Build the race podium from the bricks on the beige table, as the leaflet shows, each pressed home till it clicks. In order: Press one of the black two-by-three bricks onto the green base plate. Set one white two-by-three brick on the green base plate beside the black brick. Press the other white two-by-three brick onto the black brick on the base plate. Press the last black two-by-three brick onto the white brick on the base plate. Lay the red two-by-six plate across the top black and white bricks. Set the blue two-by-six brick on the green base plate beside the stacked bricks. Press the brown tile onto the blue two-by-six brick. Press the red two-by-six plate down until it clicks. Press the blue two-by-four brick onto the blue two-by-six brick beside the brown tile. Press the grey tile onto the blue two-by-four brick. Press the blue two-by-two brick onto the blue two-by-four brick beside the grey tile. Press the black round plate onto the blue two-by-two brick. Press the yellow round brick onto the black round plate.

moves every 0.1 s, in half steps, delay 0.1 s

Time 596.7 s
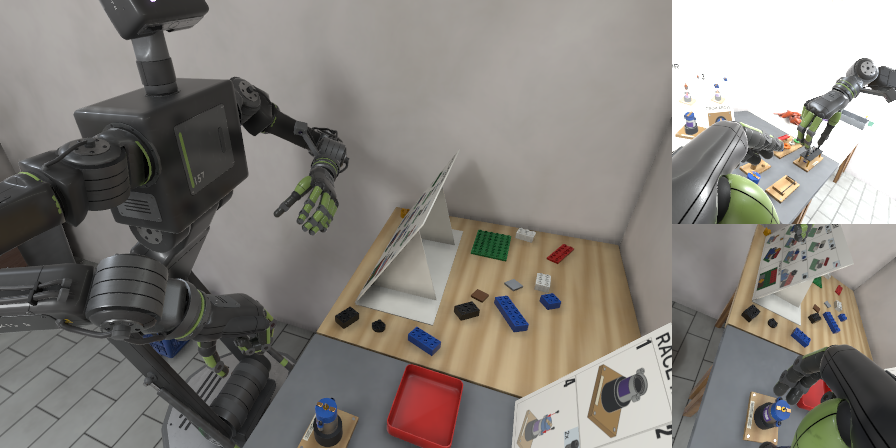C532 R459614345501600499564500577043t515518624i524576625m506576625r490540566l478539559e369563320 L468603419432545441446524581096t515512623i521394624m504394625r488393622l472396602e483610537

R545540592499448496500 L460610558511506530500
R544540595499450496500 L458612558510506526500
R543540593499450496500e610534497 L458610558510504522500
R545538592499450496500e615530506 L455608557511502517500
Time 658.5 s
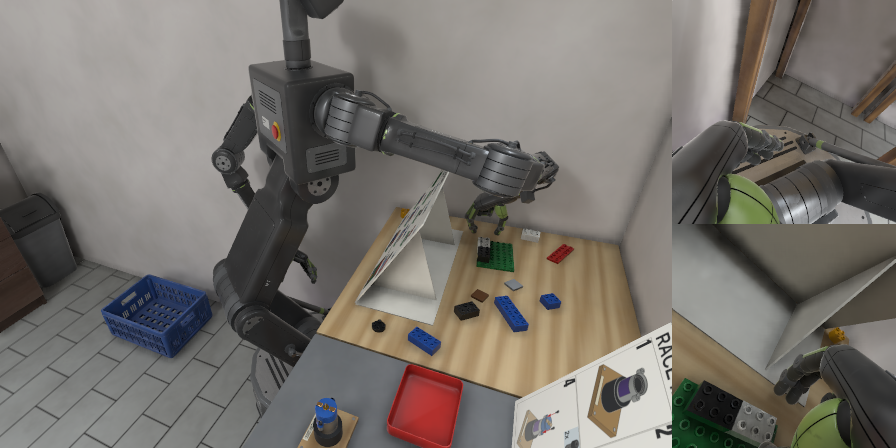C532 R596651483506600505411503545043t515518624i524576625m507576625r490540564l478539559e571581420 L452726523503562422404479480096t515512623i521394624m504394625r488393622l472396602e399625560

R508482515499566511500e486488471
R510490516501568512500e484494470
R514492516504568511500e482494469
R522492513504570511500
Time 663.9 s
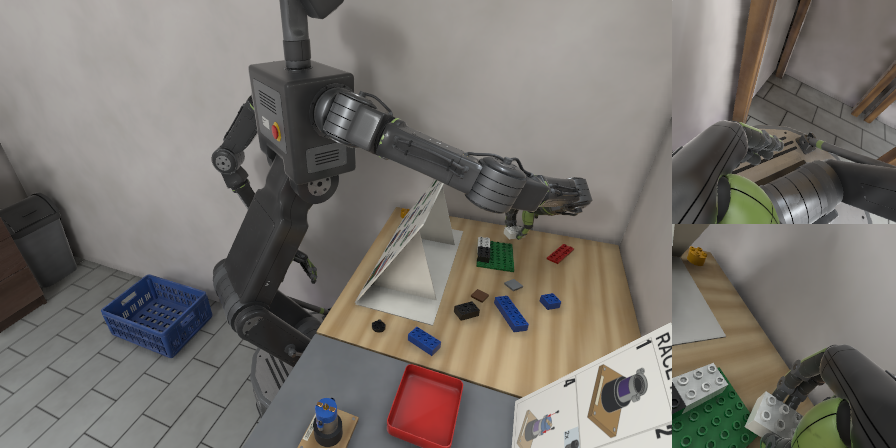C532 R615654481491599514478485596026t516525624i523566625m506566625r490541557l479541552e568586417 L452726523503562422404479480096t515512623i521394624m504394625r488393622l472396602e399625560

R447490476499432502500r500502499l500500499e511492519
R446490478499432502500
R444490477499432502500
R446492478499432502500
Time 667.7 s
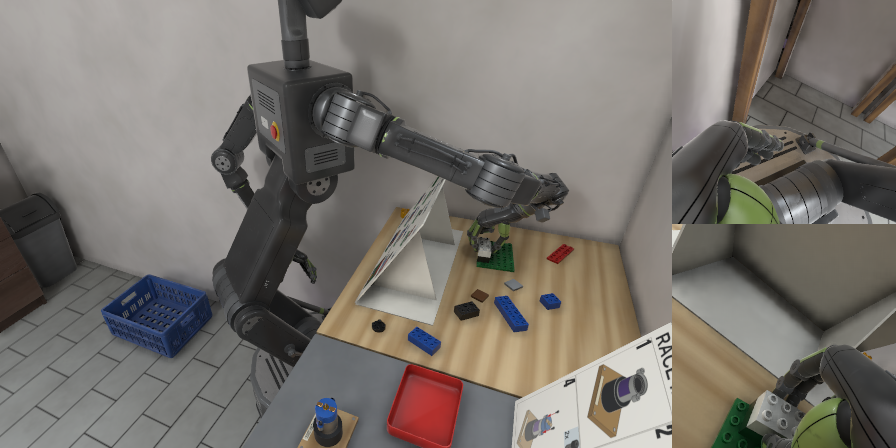C532 R592660470488599500406489532025t515525624i524566625m507566625r490543556l478541551e571588424 L452727523503562422404479480096t515512623i521394624m504394625r488393622l472396602e400625560

R499496502
R499496502
hold
hold
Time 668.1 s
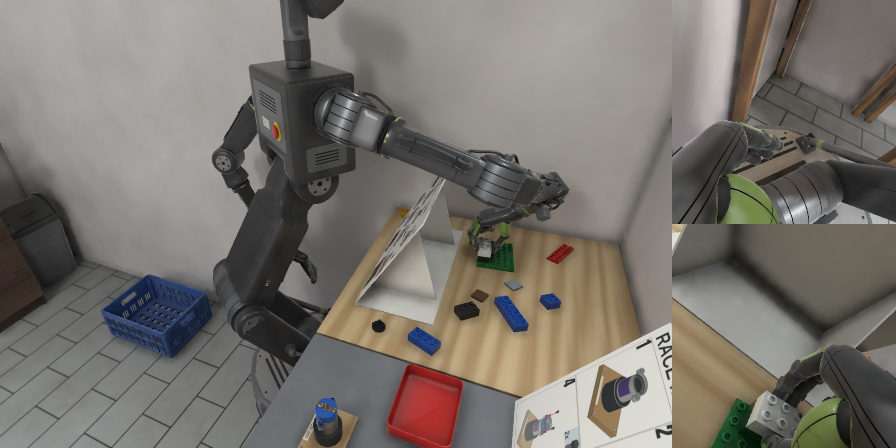C532 R592660470488599499406489532026t515525624i524566625m506566625r490543556l478541551e570588423 L452726523503562422404479480096t515512623i521394624m504394625r488393622l472396602e399625560

hold
Rt502524493i498489497m499487496
Rt501508498i499496499m500495499
Rt500499500i500501500m500501500
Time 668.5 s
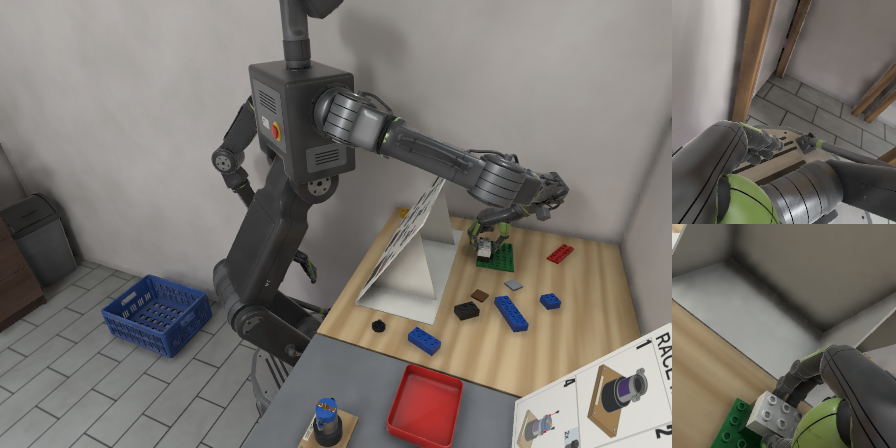C532 R592660470488599499406489532026t515525624i524566625m506566625r490543556l478541551e570588423 L452726523503562422404479480096t515512623i521394624m504394625r488393622l472396602e399625560

Rt500497500i501503500m500503500
Rt500496500i500505500m500505500
Rt500493500i500509500m500509500r500498503l500499504
Rt500495500i500507500m500507500l500499503
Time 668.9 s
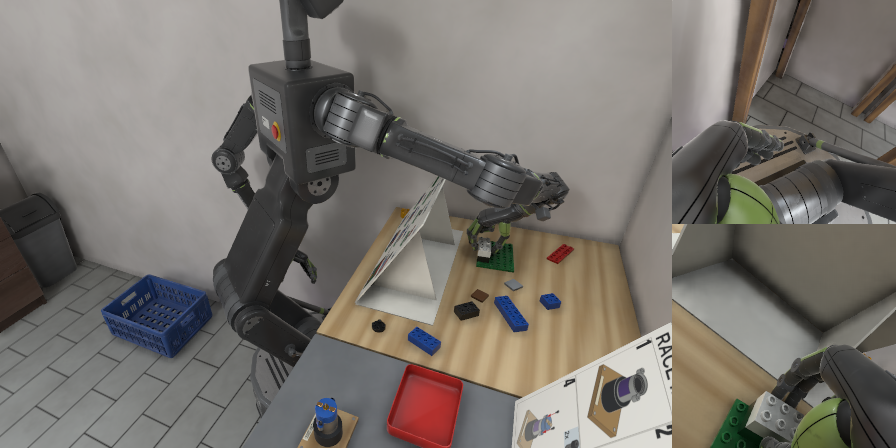C532 R592660470488599499406488532034t515521624i524570625m506570625r490543556l478541551e570588423 L452726523503562422404479480096t515512623i521394624m504394625r488393622l472396602e399625560

Ri500504500r500498507l501498506
Rr500500504l501500503
Rt500501500r500500503l500500503
R500496500r500500502l500500502
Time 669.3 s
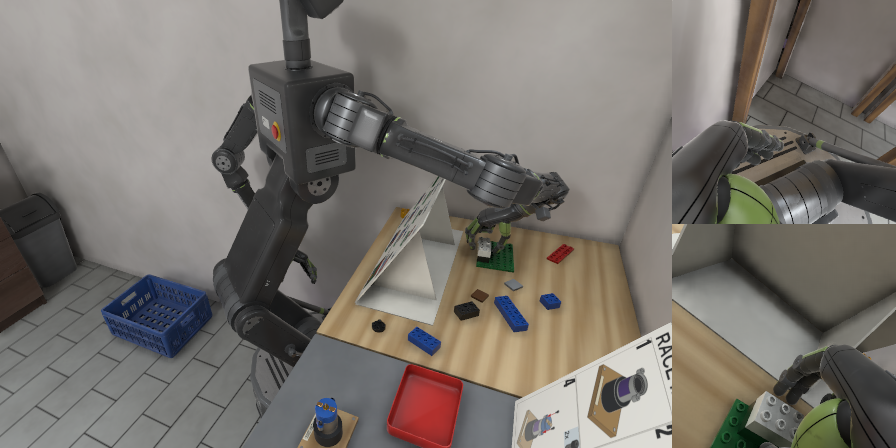C532 R592660470488599499406488532044t515517624i524576625m506576625r490541562l478540557e570588423 L452726523503562422404479480096t515512623i521394624m504394625r488393622l472396602e399625560

R500480500r500500502
R498458499r500500502
R492434489498506499500r500500502l501500501
R486422475499514497500
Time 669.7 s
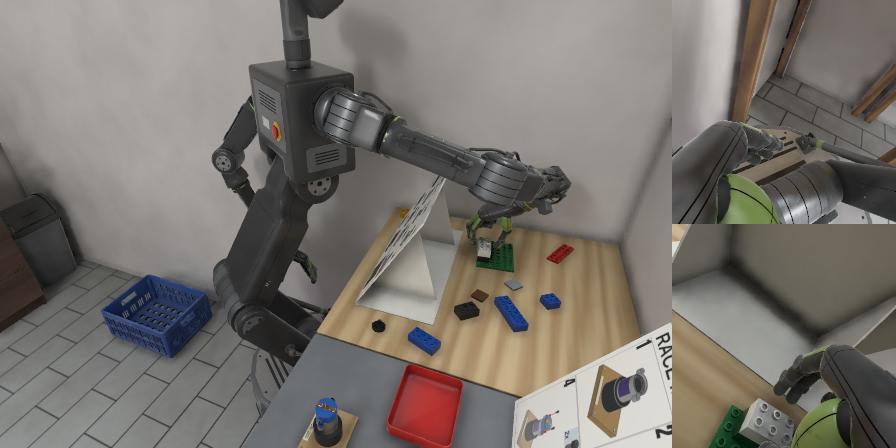C532 R592654470488599499406489532043t515518624i524576625m506576625r490541564l478540558e570586422 L452726523503562422404479480096t515512623i521394624m504394625r488393622l472396602e399625560

R473444446500528496500r500499501
R459474420500542496500
R452494407500548496500
R450500406498550495500
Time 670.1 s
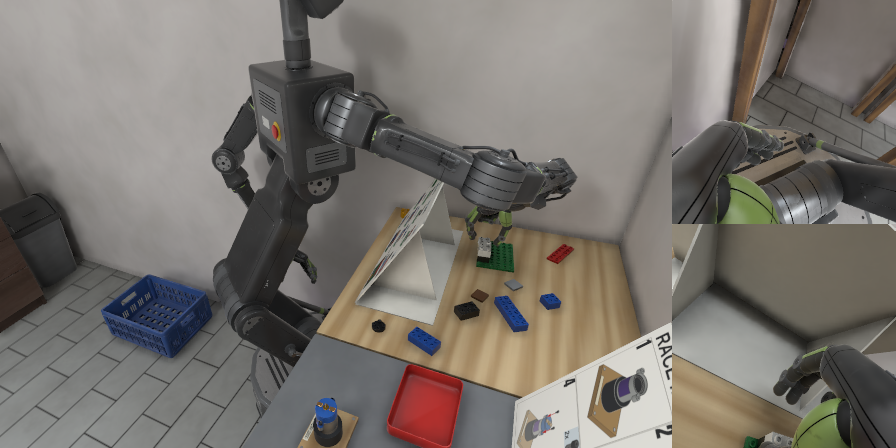C532 R585644457491600501416492554043t515518624i524576625m506576625r490540566l479540559e561578404 L452726523503562422404479480096t515512623i521394624m504394625r488393622l472396602e400625560

R450504406498550495500
R451504409498550495500
R453502410496550494500
R455504411496548494500e411444458
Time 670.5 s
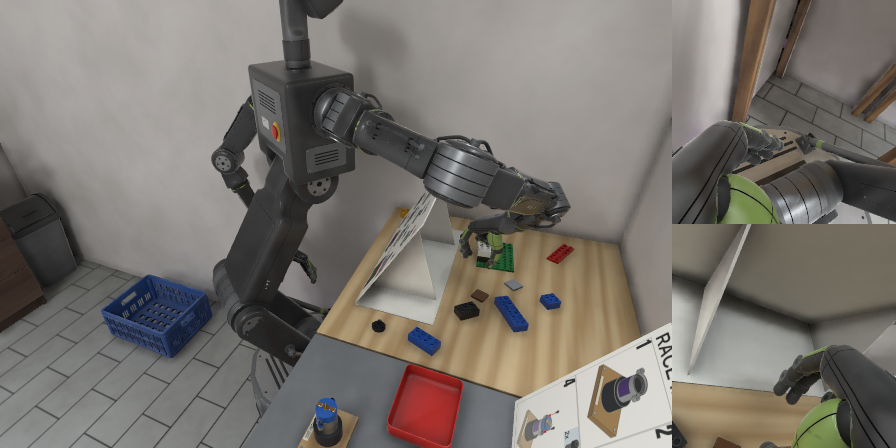C532 R575645436497600502442496581043t515518624i524576625m506576625r490540566l479540559e541565386 L452726523503562422404479480096t515512623i521394624m504394625r488393622l472396602e399625560

R459518417497544496500e427460473
R465534431497538496500
R477542455496524498500
R491536482
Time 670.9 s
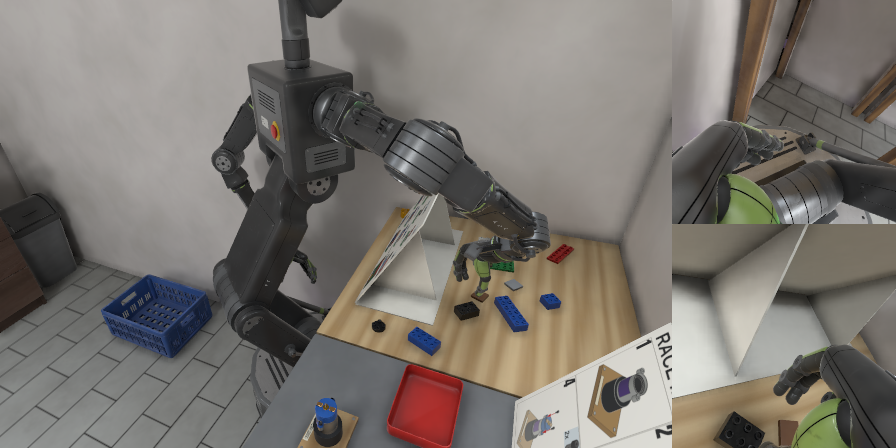C532 R567651419500600500469500595043t515518624i524576625m506576625r490540566l479540559e525555380 L452726523503562422404479480096t515512623i521394624m504394625r488393622l472396602e400625560

R498522499
R501508503
hold
hold
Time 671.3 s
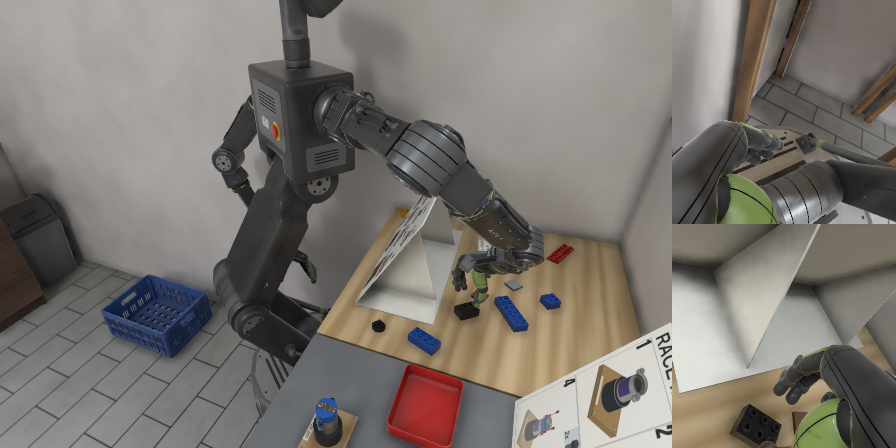C532 R566655418500600500470500595043t515518624i524576625m506576625r490540566l479540559e526556380 L452726523503562422404479480096t515512623i521394624m504394625r488393622l472396602e400625560

hold
hold
hold
R502498505
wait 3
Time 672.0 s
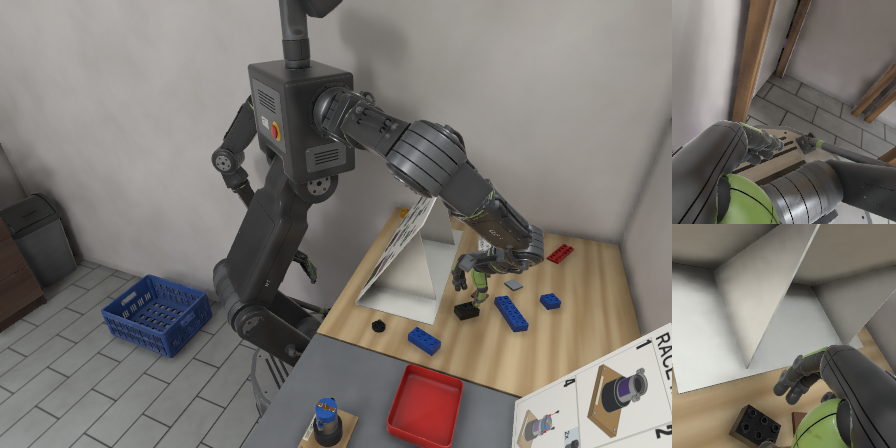C532 R566655418500600500470500595043t515518624i524576625m506576625r490540566l479540559e526556380 L452726523503562422404479480096t515512623i521394624m504394625r488393622l472396602e400625560

R501520503500504500500
R501540503
R501548503
R501542503500502500500
